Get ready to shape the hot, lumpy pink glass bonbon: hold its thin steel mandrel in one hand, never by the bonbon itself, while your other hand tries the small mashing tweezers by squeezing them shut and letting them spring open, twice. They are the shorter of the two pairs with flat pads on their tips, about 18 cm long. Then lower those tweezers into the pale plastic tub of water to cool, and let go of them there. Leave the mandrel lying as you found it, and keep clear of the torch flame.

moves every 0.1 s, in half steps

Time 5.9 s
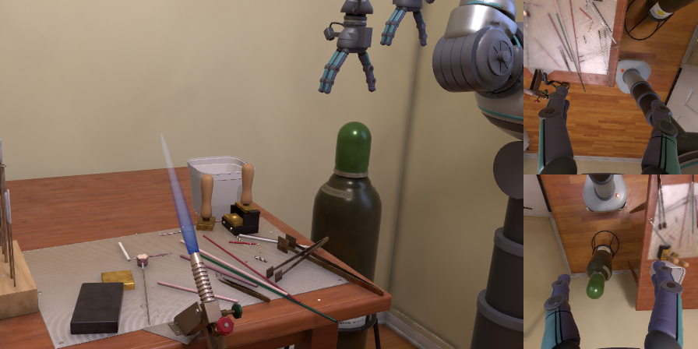C515 R570508544500600500413500451083t500450596i508549597m492549597e623464529 L536525495500600500587500549083t500550596i508451597m492451597e583455482

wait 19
R500502500 L500502500
R500512500e500512500 L500512500e500512500
R500524500e500526500 L500524500e502526500
R500534500e500536500 L500534500e502538500
R502544500e500540500 L500544500e498540500
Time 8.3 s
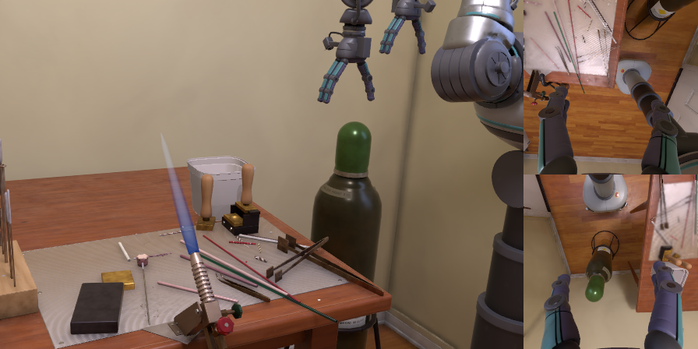C515 R569513544500600500413500451083t500450596i508549597m492549597e623468529 L536531495500600500587500549083t500550596i508451597m492451597e583460482

R502550500e500542502 L500550500e494542501
R500548500e500542502 L500548500e496542501
R500544500e500542500 L502542500e500542500
R500540500e500540500 L501540498e502542500
R500538498e500540500 L500540498e500540500
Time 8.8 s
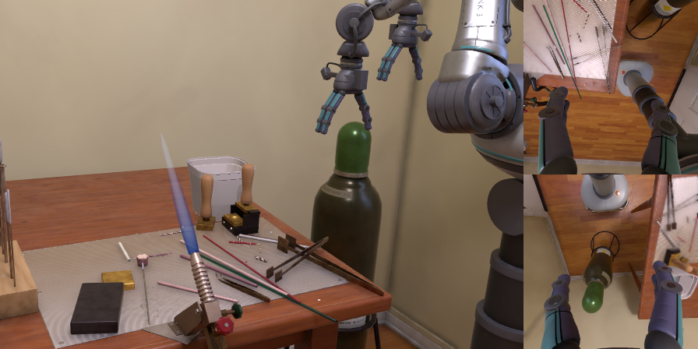C515 R570526544500600500413500451083t500450596i508549597m492549597e623480529 L536543495500600500587500549083t500550596i508451597m492451597e582471483

R500540498e500540500 L500542500e498540500
R500538500e500540500 L500538500e500540500
R500538500e500540500 L500536500e502540500
R502538500e500540500 L500538500e502540500
R502542500e500540500 L500542500e500542500
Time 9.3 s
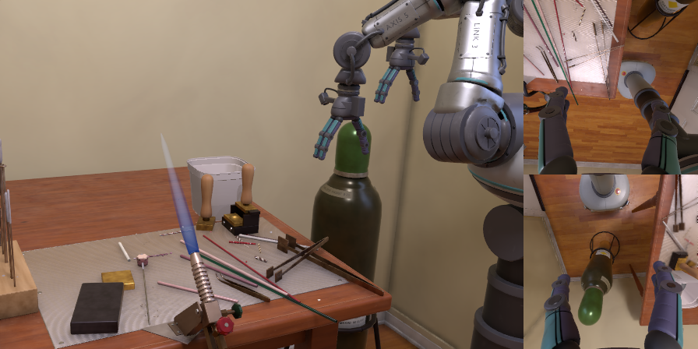C515 R570537544500600500413500451083t500450596i508549597m492549597e623491529 L536554495500600500587500549083t500550596i508451597m492451597e582483483

R500542500e500542500 L500542500e500542500
R500538500e500542500 L500538500e502542500
R500538500e500542500 L500538500e502542500
R500538500e500540498 L502538500e501540498
R500532500e500540498 L502532500e505540497
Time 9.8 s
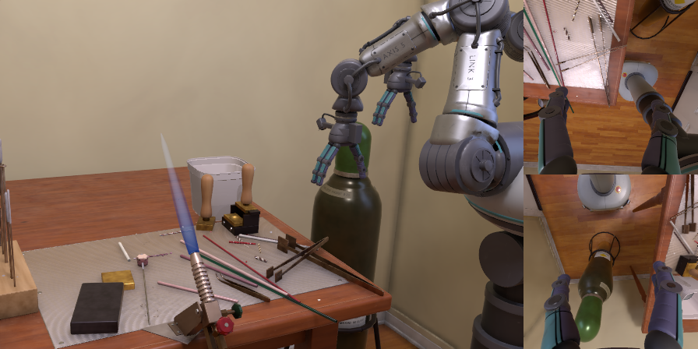C515 R570548544500600500413500451083t500450596i508549597m492549597e623503529 L536566495500600500587500549083t500550596i508451597m492451597e582494483

R500520500e500530498 L500520500e505530497
Re500514500 Le502514500
hold
hold
hold
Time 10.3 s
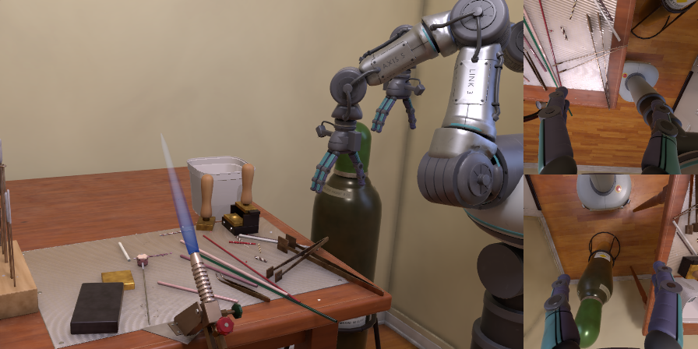C515 R570550544500600500413500451083t500450596i508549597m492549597e623506529 L536568495500600500587500549083t500550596i508451597m492451597e583498482

hold
R499508496497500505500t500503500i500497500m500497500 L487506497499502502500t500496500i500504500m500504500e483496496
R497516495493498512500t500507500i500493500m500493500 L470514497498504507500t500493500i500507500m500507500e464494495
R492528492485496522500t500510497i500490497m500490497 L450522496499506511500t500490497i500510497m500510497
R489542488481496531500t500511494i500489494m500489494 L433530494497510513500t500489494i500510494m500510494
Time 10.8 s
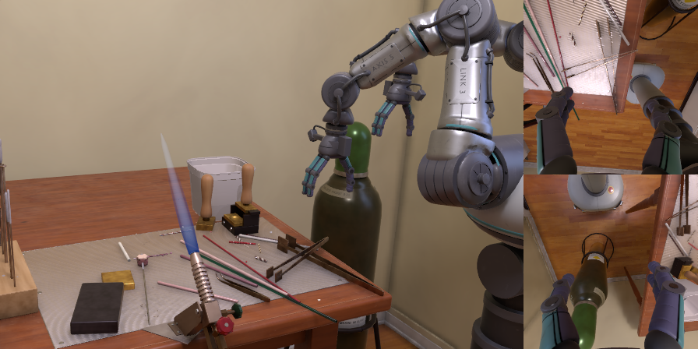C515 R568554543491599494414489450075t500457596i508542597m492542597e626506532 L530571494496600499588504547074t500543596i508458597m492458597e576497482

R486550487477496539500t500510492i500489491m500489491 L418536493496512516500t500490492i500511491m500511491
R484552485475496541500t500509491i500490490m500490490 L409538491494514518500t500491490i500511490m500511490
R486552483475496539500t500509492i500490492m500490492 L405540490495514520500t500491492i500510492m500510492
R486550485476496537500t500509495i500490496m500490496 L403542489495514520500t500490495i500510495m500510495
R486548487478496536500t500508497i500490498m500490498 L404540485496512517500t500491498i500510498m500510498
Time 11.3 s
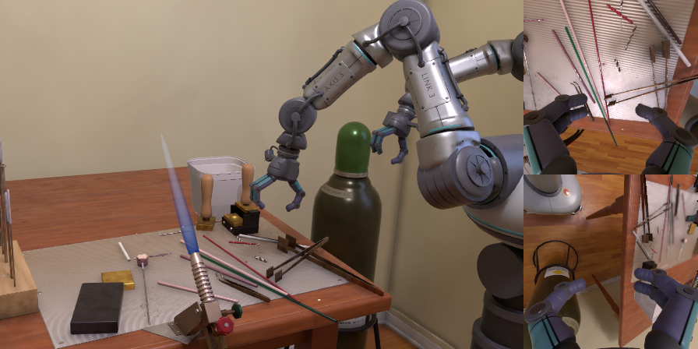C515 R564568539458586471428449454043t500472585i508526585m492526585e634512545 L505582492479598496591521535043t500528585i508474585m492474585e555503487

R486544487480496536500t500508499i500489499m500489499 L406536478496510516500t500491500i500511500m500511500
R489534490484496527500t500509500i500495500m500495500 L413530472497508513500t500490500i500512500m500512500
R495522495490498517500t500506501i500495500m500495500 L421526470497508511500t500489500i500510500m500510500
R497510497t500507500i500496500m500496500 L424524467497508511500t500493500i500505500m500505500
Rt500498499i500497499m500497499 L428522468499506511500t500494500i500504500m500504500
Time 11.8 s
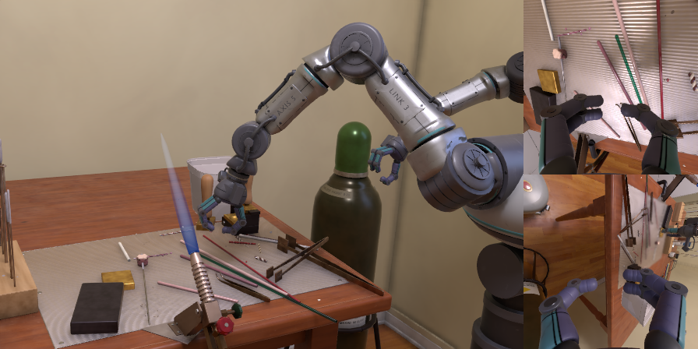C515 R561575536442571460442429460023t500482584i508516585m492516585e638523554 L481590485467594494591533526014t500514584i508488585m492488585e536512484

Rt500506496i500491496m500491496 L438520472500504508500t500504499i500503499m500503499
Rt500499500i500499500m500499500 L449516477499504506500t500496495i500509495m500509495
Rt500503501i500500501m500500501 L466510486t500501500i500501500m500501500
Rt500505499i500497500m500497500 L482506492t500496501i500499501m500499501
Rt500512493i500491495m500491495 L493502496t500494499i500502500m500502500
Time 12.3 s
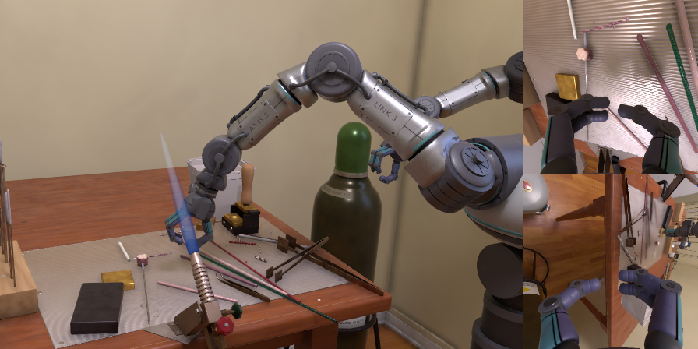C515 R561575536442571460441430460016t500485584i508512584m492512584e637523554 L469594479463593495590537523009t500512583i508493584m492493584e528519480

Rt500501500i500501500m500501500 L498500499t500498501i500498501m500498501
Ri500504502m500504502 Li500498501m500498501
Rt500494504
hold
hold
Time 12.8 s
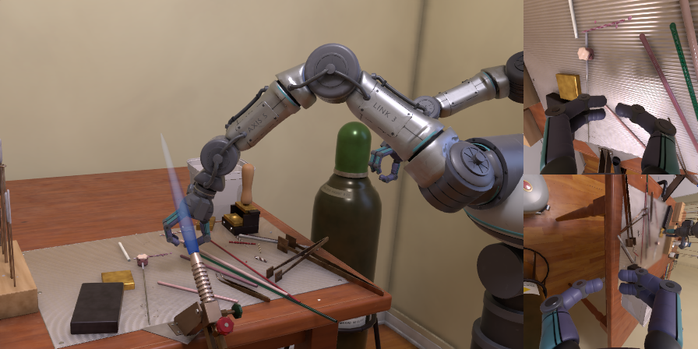C515 R561575536442571460441430460015t500486584i508513585m492513585e637523554 L468594479463593495590537524008t500510584i508491585m492491585e527519479

L489504497
L476510494
L461518491
L452522489
L454520489
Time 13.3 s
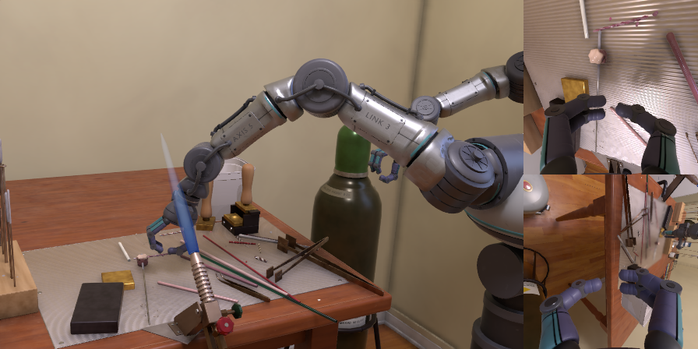C515 R561575536442571460441430460016t500486584i508513585m492513585e637523554 L461598477463593495590537524009t500510584i508490585m492490585e522526477

L461518491
L474514494
L484510496
L491508498
L496506499
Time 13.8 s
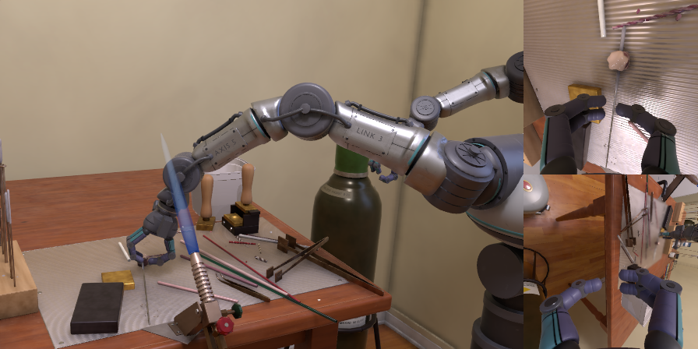C515 R561575536442571460441430460016t500486584i508513585m492513585e637523554 L454601476463593495590537524009t500510584i508490585m492490585e518534475

hold
hold
hold
L500508500499500502500
L498514500498500507500
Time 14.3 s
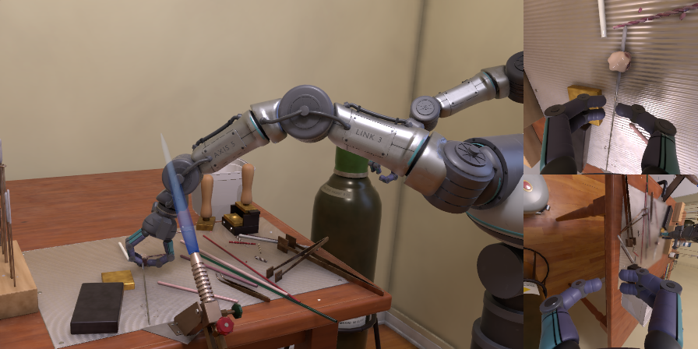C515 R561575536442571460441430460016t500486584i508513585m492513585e637523554 L454602476462592495590538523009t500510584i508490585m492490585e518535476

L500516500
L500516498
L498512499500500502500
L498508500
hold
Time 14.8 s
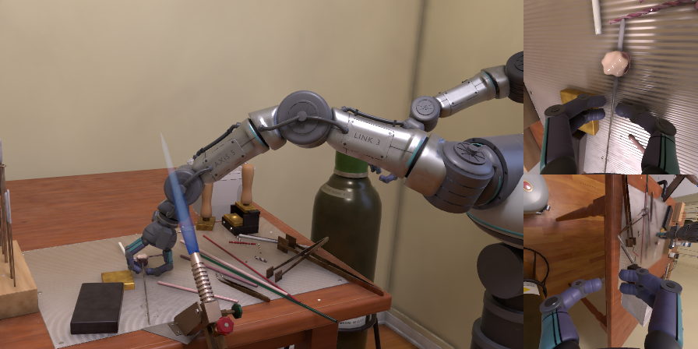C515 R561575536442571460441430460016t500486584i508513585m492513585e637523554 L453606476459591494588541523008t500510584i508490585m492490585e517537476

L500504500
hold
Lt500502501
Lt500499501i500502500m500502500
Lt500496501i500505500m500505500
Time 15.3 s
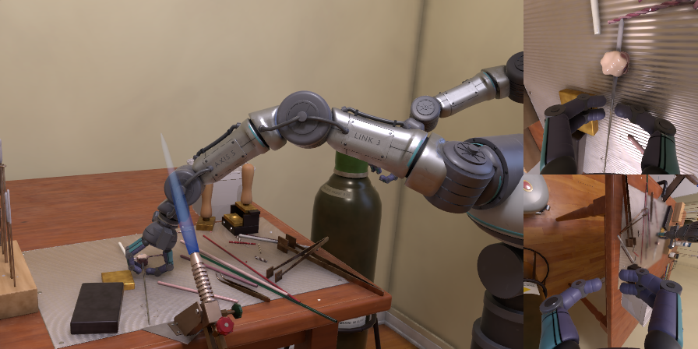C515 R561575536442571460441430460016t500486584i508513585m492513585e637523554 L453606476460591494588541523007t500509583i508490585m492490585e517537476

hold
L498502499t500496501i500505500m500505500
Lt500497501i500505500m500505500
Lt500501500i500501499m500501499
Lt500499498i500502498m500502498
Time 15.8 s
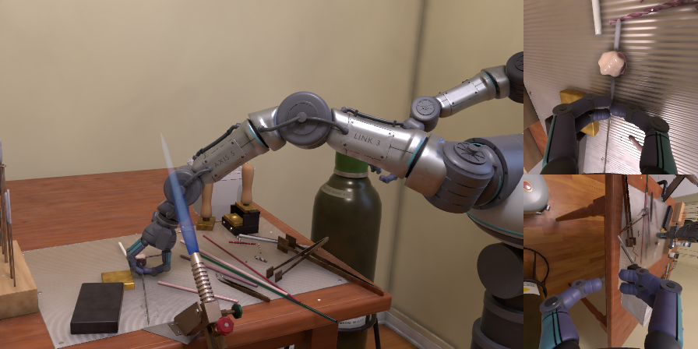C515 R561575536442571460441430460016t500486584i508513585m492513585e637523554 L453606476459591494588541523000t500505584i508495586m492495586e517538476

Lt500498497i500503497m500503497
L500502500t500497498i500503498m500503498
hold
hold
L500498500
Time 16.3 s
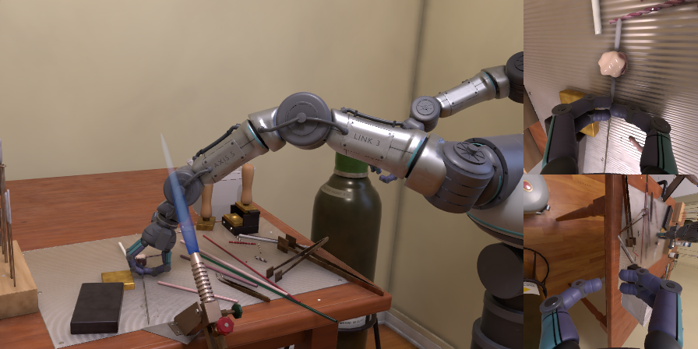C515 R561575536442571460441430460016t500486584i508513585m492513585e637523554 L453606476459591494588541523000t500505583i508495584m492495584e517538476

L500492502
L501484506
L502478510
L505474513t500496497i500504498m500504498
L506472517
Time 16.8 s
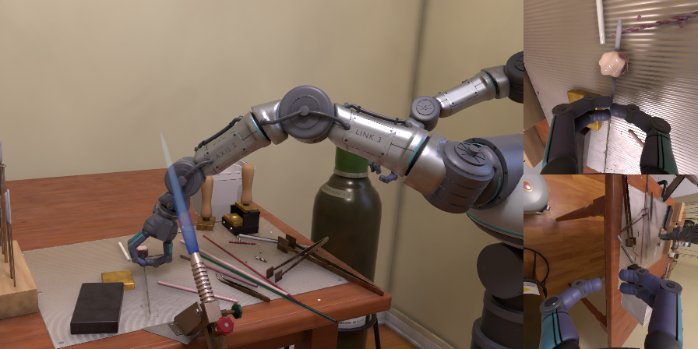C515 R561575536442571460441430460016t500486584i508513585m492513585e637523554 L453602478460591494588541523000t500505583i508496584m492496584e519535477

L506476517t500495497
L505484513
L504490507
Lt500495496
hold
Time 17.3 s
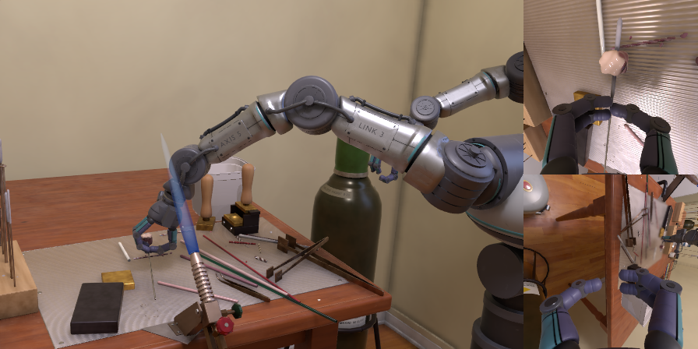C515 R561575536442571460441430460016t500486584i508513585m492513585e637523554 L454598481459591494588541523000t500505584i508496585m492496585e520532479

hold
L509496502500500498500
L520492505
L533484510501498496500
L547480515504498493500
